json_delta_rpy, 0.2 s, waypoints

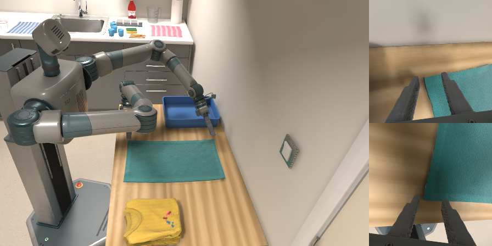R 307 171 830, 9 -31 -95, 27 -91 32, 45. L 757 305 827, 51 -39 -77, 13 -85 51, 45. Base. Camera 704 -914 1798, -7 79 -61, 98 16 8

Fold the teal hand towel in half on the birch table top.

{"right": {"position": {"x": 0.1, "y": 0.3, "z": 13.3}, "rotation": {"roll": 3.3, "pitch": 1.0, "yaw": 0.0}, "grip": 0.37}, "left": {"position": {"x": -0.6, "y": 0.4, "z": 11.9}, "rotation": {"roll": 3.3, "pitch": 1.0, "yaw": 1.0}, "grip": 0.37}}
